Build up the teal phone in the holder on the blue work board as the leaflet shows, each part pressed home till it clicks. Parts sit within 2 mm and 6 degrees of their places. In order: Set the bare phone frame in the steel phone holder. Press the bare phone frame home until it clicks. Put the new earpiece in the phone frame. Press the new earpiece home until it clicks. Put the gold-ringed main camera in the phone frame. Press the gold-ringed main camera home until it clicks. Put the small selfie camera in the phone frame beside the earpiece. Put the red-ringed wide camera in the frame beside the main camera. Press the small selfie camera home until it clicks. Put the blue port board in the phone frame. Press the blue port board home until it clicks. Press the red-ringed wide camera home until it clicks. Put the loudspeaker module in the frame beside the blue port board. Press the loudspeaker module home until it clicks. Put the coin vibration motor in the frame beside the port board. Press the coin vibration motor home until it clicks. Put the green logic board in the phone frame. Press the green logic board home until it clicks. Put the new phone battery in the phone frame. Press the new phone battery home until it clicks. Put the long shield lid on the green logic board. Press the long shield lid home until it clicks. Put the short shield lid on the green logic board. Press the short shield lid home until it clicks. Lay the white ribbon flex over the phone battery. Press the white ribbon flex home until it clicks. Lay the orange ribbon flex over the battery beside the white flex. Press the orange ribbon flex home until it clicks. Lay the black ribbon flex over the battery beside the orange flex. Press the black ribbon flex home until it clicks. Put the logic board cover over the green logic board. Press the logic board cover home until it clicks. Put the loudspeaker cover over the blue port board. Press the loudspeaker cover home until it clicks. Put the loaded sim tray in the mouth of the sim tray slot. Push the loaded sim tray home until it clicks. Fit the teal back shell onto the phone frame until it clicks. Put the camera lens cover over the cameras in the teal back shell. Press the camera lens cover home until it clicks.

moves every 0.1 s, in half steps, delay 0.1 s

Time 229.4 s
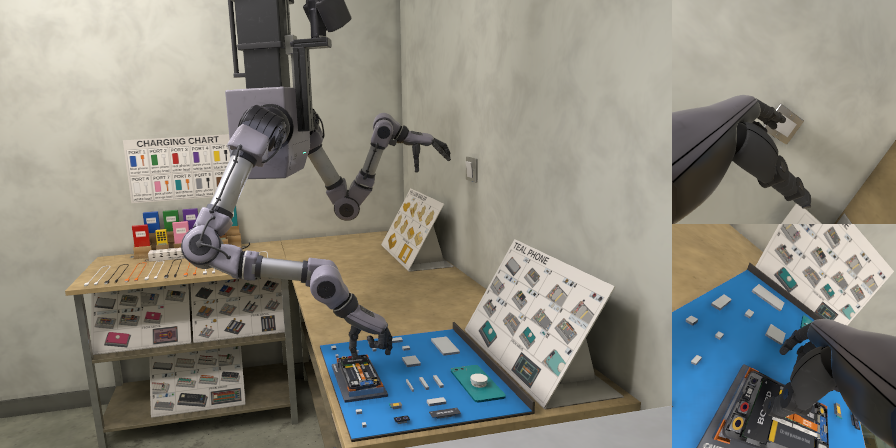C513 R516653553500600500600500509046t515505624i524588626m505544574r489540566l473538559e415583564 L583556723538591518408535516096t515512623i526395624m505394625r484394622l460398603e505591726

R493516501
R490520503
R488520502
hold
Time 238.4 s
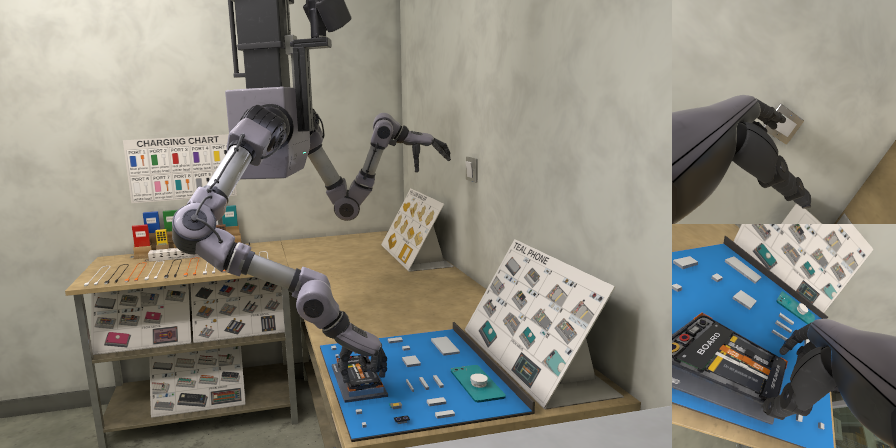C513 R511651526500600500600500508047t515505624i524588625m505544573r489540565l473538559e418565540 L583556723538591518408535516096t515512623i526395624m505394625r484394622l460398603e505591726

R546490508
R546498508498498499500
R532502506
R514500503500500500500
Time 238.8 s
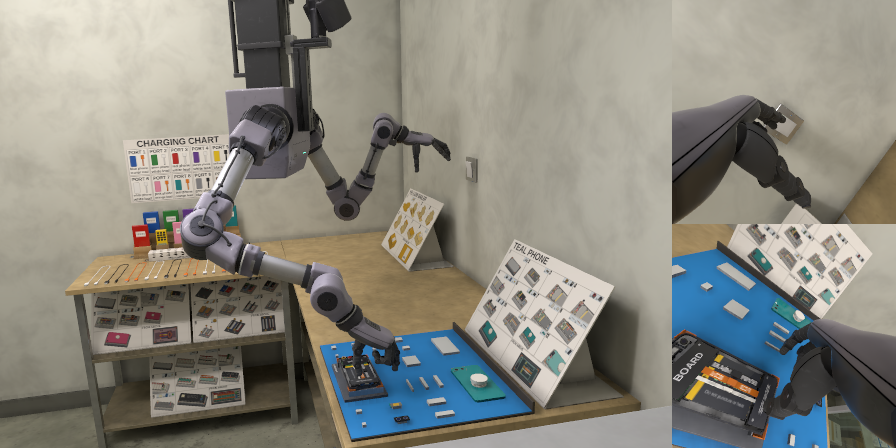C513 R520650528500600500600500509047t515505624i524588625m505544574r489540566l473538559e423572544 L583556723538591518408535516096t515512623i526395624m505394625r484394622l460398603e505591726

hold
hold
hold
hold
hold
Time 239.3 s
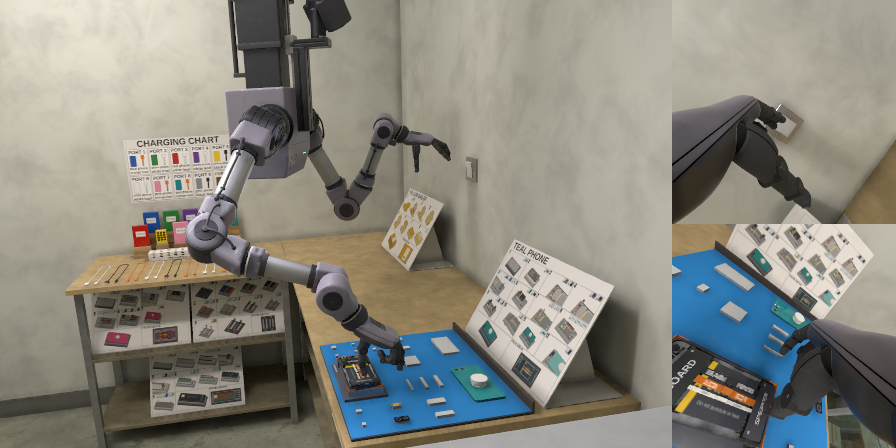C513 R521650528500600500600500509047t515505624i524588625m505544574r489540566l473538559e423572544 L583556723538591518408535516096t515512623i526395624m505394625r484394622l460398603e505591726

R500506500
R500512500
R500514500
R500512500
R497514501
